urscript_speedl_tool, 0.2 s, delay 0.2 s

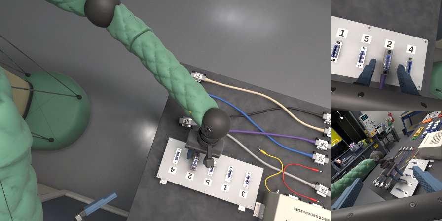R -95 637 -124, 83 25 51, 43 29 -85, 110. L 113 907 20, -14 89 -44, -95 0 31, 47. Camera 1818, 1 98 20, 100 -1 0

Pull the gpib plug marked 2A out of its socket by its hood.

speedl(in_tool([-0.001, 0.002, -0.001, 0.00, 0.00, 0.00]), a=5) # right
rq_move(0) # right
speedl(in_tool([-0.005, 0.000, 0.052, 0.00, 0.00, 0.00]), a=5) # left
rq_move(146) # left
